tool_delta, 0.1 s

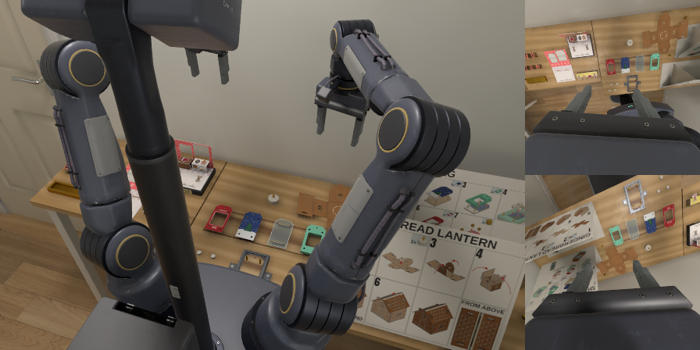R 171 542 720, 0 100 -1, -84 0 54, 74. L -128 470 863, 5 100 2, 88 -3 -48, 76. Base. Camera 974, 0 68 73, 100 0 0

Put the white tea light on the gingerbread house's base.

R487529544499499517501 L500488531497504515460 B500500500
